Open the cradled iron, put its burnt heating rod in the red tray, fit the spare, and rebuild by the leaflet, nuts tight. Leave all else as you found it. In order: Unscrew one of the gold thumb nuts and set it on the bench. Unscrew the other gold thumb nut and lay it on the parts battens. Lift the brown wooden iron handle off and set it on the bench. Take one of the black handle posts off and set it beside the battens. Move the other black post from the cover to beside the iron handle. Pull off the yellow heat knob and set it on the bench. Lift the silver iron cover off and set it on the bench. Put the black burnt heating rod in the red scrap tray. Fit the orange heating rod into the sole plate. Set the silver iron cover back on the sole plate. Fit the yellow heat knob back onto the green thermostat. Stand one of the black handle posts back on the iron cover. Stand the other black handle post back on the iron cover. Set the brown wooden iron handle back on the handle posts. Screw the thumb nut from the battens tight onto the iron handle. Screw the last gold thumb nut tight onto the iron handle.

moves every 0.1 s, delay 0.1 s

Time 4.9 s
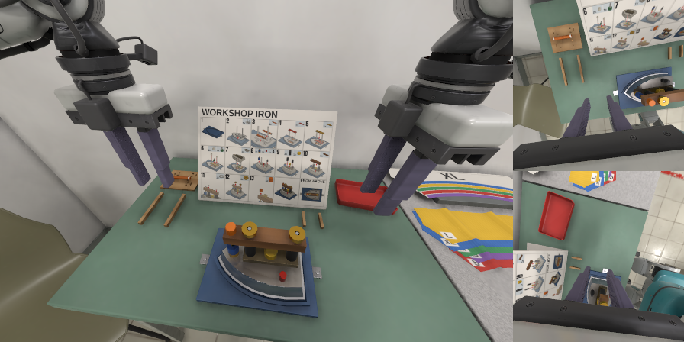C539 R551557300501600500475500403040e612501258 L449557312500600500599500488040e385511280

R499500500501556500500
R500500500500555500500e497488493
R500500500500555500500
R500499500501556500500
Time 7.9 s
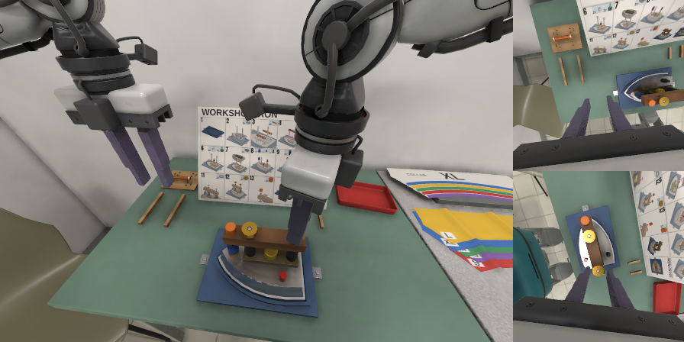C539 R518567292500600500548500588040e571469249 L449557312500600500599500488040e385511280

R500512500
R500514499
R500511499e494499501
R500506500
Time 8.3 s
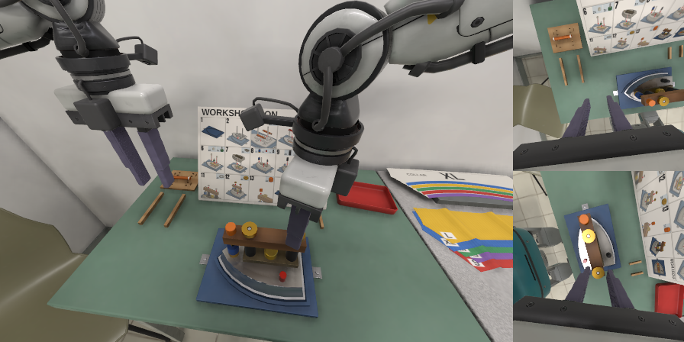C539 R518571292500600500548500588040e570469251 L449557312500600500599500488040e385511280

hold
hold
R500500500500501500460
hold
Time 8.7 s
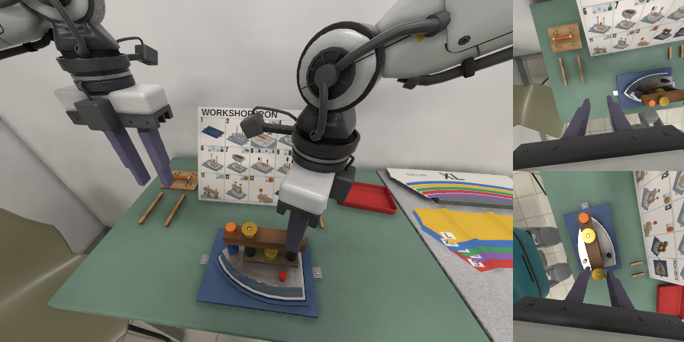C539 R518572292500600500548500587040e569469251 L449557312500600500599500488040e385511280

hold
hold
hold
hold
